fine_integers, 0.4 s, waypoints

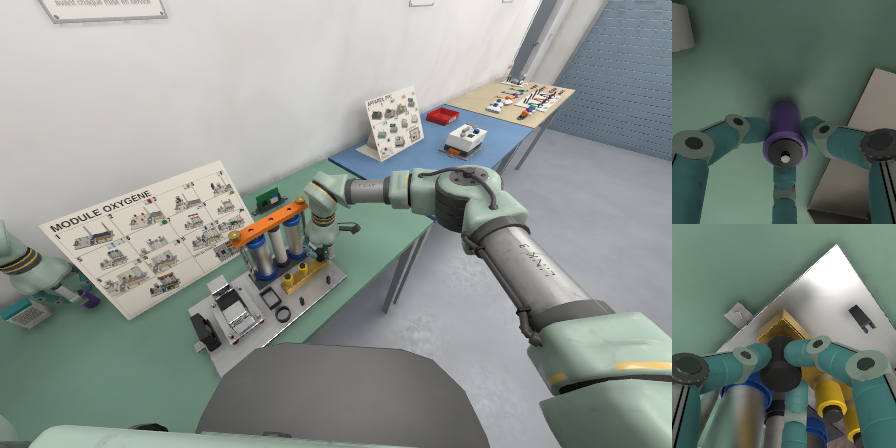R 518 73 939, 3 8 -100, -90 44 0, 21, tips 0 -19 145, 15 1 143, -12 19 145. L 355 723 913, 0 0 -100, 100 2 0, 26, tips 0 22 146, 18 -10 147, -19 -10 146. Base. Camera 106 7 1490, 70 4 -72, 5 -100 0
51833,7255,93905,-16237,26086,711,2139,0,-1917,14521,1483,69,14320,-1175,1867,14510,35531,72309,91284,-22005,-22420,-16,2647,0,2180,14641,1778,-1021,14651,-1882,-1017,14603,0,0,0

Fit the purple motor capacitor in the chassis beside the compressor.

52038,7617,94136,-16111,26109,744,2311,0,-2086,14530,1647,139,14346,-1325,1932,14503,35581,72398,96729,-22001,-22421,-13,1127,100,931,14141,227,28,13851,-576,-316,13952,7,18,-1
